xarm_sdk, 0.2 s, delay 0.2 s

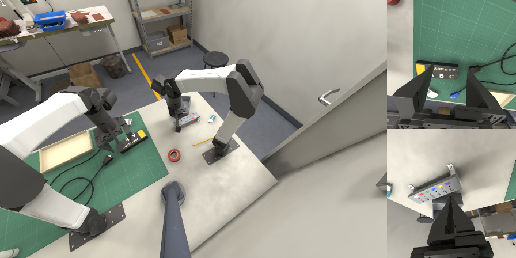R 299 -183 80, 31 -9 -95, 25 97 -1, 3. L 268 101 110, -5 3 -100, -7 100 4, 75. Camera -100 -36 632, 46 -28 -84, -52 -86 0
right.set_servo_cartesian([299.1, -183.0, 80.1, -179.7, 19.0, 165.4])
right.set_gripper_position(34)
left.set_servo_cartesian([268.4, 101.2, 110.5, 178.0, -2.7, -175.9])
left.set_gripper_position(850)

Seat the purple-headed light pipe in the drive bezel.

right.set_servo_cartesian([298.7, -183.3, 78.1, -179.2, 18.7, 165.6])
right.set_gripper_position(4)
left.set_servo_cartesian([268.4, 101.1, 110.5, 177.9, -2.7, -175.9])
